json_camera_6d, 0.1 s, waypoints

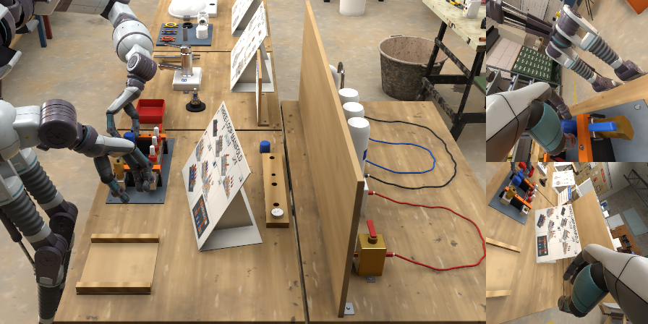R -266 68 1408, 37 89 25, 56 -44 70, 36, tips 21 30 153, 30 86 155, 5 87 155. L -409 -92 2071, 27 96 10, 86 -28 43, 31, tips 20 -30 153, 30 -80 155, 5 -83 155. Base. Camera 1185, 1 -83 -56
{"right": {"position": [-0.266, 0.068, 1.408], "rotation": [-0.739, 0.119, 0.663, 0.562, -0.435, 0.704], "gripper": 0.036, "thumb": [0.021, 0.030, 0.153], "index": [0.030, 0.086, 0.155], "middle": [0.005, 0.087, 0.155]}, "left": {"position": [-0.409, -0.092, 2.071], "rotation": [-0.438, 0.033, 0.899, 0.858, -0.282, 0.428], "gripper": 0.031, "thumb": [0.020, -0.030, 0.153], "index": [0.030, -0.080, 0.155], "middle": [0.005, -0.083, 0.155]}, "base": [0.000, 0.000, 0.000]}

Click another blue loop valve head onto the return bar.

{"right": {"position": [-0.266, 0.068, 1.408], "rotation": [-0.739, 0.119, 0.663, 0.562, -0.435, 0.704], "gripper": 0.036, "thumb": [0.021, 0.030, 0.153], "index": [0.030, 0.086, 0.155], "middle": [0.005, 0.086, 0.155]}, "left": {"position": [-0.409, -0.093, 2.069], "rotation": [-0.441, 0.022, 0.897, 0.857, -0.286, 0.428], "gripper": 0.017, "thumb": [0.020, -0.032, 0.153], "index": [0.031, -0.079, 0.154], "middle": [0.005, -0.082, 0.154]}, "base": [0.001, 0.000, 0.000]}
